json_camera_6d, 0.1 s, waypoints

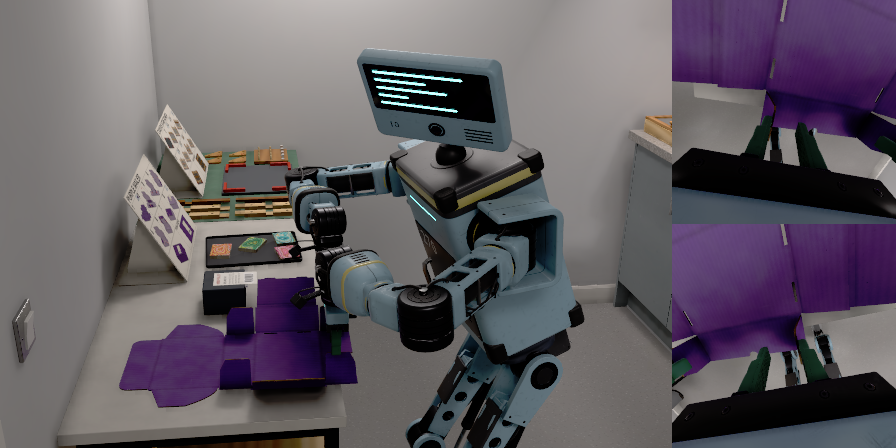R -14 196 1898, 1 97 24, -7 -23 97, 40. L -1 265 1724, -1 87 49, -8 -49 87, 34. Base. Camera 969, -1 -93 -37
{"right": {"position": [-0.014, 0.196, 1.898], "rotation": [-0.998, 0.030, -0.062, -0.067, -0.234, 0.970], "gripper": 0.040}, "left": {"position": [-0.001, 0.265, 1.724], "rotation": [-0.997, 0.032, -0.072, -0.079, -0.492, 0.867], "gripper": 0.034}, "base": [0.000, 0.000, 0.000]}

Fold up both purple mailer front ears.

{"right": {"position": [-0.013, 0.239, 1.882], "rotation": [-0.998, 0.037, -0.060, -0.063, -0.089, 0.994], "gripper": 0.034}, "left": {"position": [-0.004, 0.284, 1.765], "rotation": [-0.996, 0.042, -0.078, -0.087, -0.615, 0.784], "gripper": 0.034}, "base": [0.000, 0.001, 0.001]}
